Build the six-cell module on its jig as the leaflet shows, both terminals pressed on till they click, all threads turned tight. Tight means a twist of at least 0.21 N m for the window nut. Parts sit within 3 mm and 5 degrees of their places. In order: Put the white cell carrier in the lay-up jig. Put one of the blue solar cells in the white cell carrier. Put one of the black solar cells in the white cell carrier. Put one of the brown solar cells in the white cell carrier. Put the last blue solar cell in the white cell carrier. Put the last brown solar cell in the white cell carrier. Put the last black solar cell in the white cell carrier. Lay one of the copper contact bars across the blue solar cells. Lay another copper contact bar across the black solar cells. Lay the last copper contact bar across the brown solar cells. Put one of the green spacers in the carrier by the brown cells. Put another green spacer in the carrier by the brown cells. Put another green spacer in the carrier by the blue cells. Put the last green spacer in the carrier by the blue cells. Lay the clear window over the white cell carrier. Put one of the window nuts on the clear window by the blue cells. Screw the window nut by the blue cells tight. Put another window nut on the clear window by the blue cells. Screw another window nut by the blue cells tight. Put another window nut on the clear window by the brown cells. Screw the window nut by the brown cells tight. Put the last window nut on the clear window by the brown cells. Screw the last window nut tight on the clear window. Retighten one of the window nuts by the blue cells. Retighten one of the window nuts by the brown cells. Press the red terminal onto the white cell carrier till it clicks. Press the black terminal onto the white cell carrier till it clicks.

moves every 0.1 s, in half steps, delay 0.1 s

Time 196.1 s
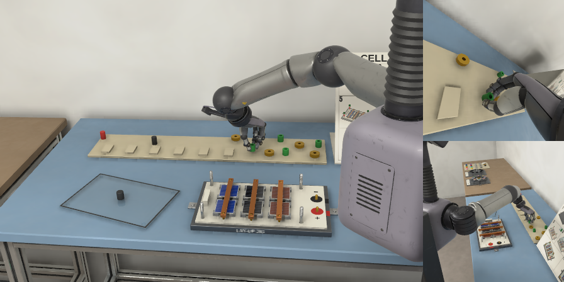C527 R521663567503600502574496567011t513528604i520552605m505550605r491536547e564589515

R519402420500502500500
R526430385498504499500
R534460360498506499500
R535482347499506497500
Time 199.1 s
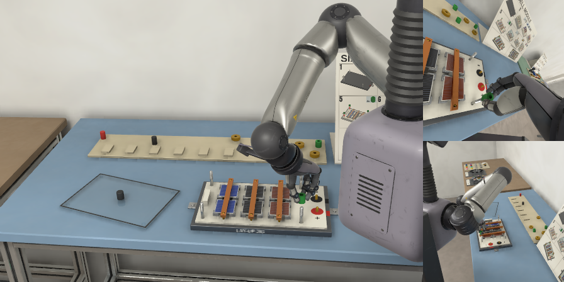C527 R541652480503600502581496559011t514528604i520552605m505550605r491536547e563569508

R502518497
R499514497
R501510498
R501510498
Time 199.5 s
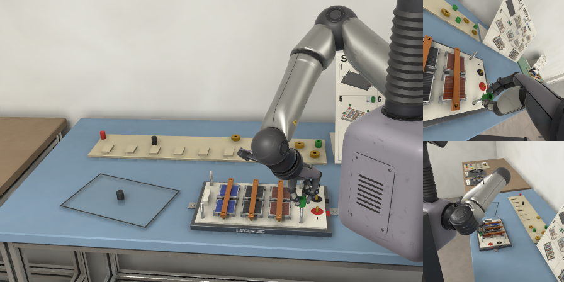C527 R541655479503600504581495559011t514528604i520552605m505550605r491536547e561570507

R501520498
R498530499
R498540499
R499546497
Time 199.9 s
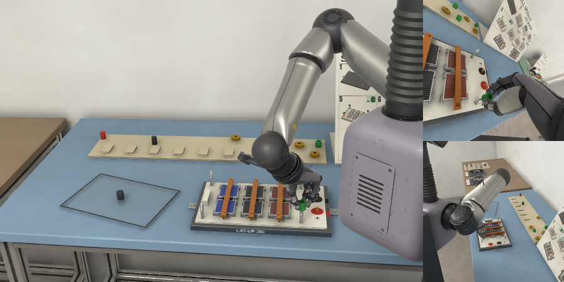C527 R542659480503600504581495559011t514528604i520552605m505550605r491536547e559572507

R501544498
R501534498
R500520500
hold
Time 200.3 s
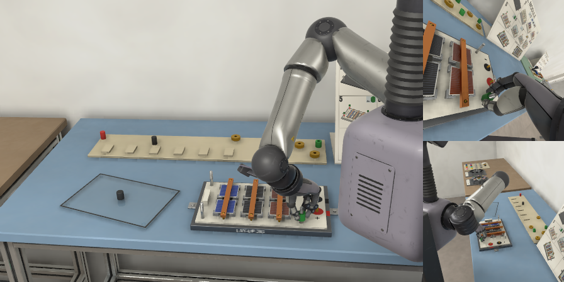C527 R542665480504600504581495559011t514528604i520552605m505550605r491536547e556576507

hold
hold
hold
Rt500503499i499498499m500498499
Rt499500500i500499500m500499500
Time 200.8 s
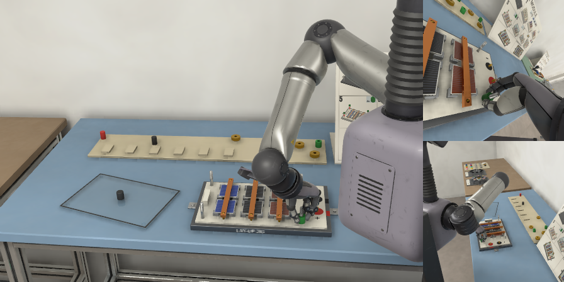C527 R542665480503600504581495559011t514528604i520552605m505550605r491536547e556576507

Rt500499500i500502500m500502500
Rt500498500i500503500m500503500
Rt500497500i500504500m500504500
Rt500497500i500503500
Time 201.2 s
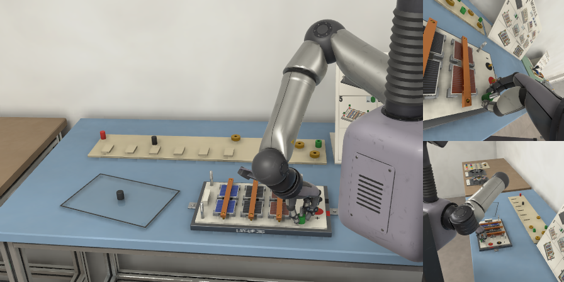C527 R542665480503600504581495559015t513526604i520554605m505552605r491536547e556576507

Rt500497500m500504500r500499503
Rr500499504
Rt500498500r500499504
R499500497i500501500m500501500r500499505
